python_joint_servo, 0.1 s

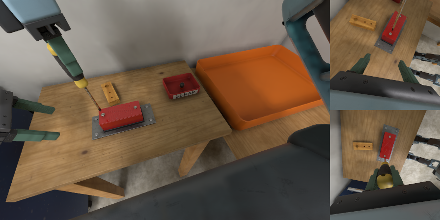R joints 154 -7 -101 65 127 -93 131, 475 91 237, 0 -2 -100, -88 -47 1, 31. L joints 137 69 -102 123 111 -58 -24, 450 205 108, 15 -55 -82, -96 -26 0, 80. Torso joints 368. Base. Camera 198 -22 400, 56 -17 -81, -30 -96 0
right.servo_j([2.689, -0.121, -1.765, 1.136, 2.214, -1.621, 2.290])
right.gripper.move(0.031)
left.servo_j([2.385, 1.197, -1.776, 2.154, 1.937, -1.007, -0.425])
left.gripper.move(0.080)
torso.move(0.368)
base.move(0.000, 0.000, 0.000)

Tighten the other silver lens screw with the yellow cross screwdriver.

right.servo_j([2.679, -0.119, -1.744, 1.135, 2.192, -1.633, 2.046])
right.gripper.move(0.000)
left.servo_j([2.383, 1.197, -1.777, 2.154, 1.936, -1.006, -0.426])
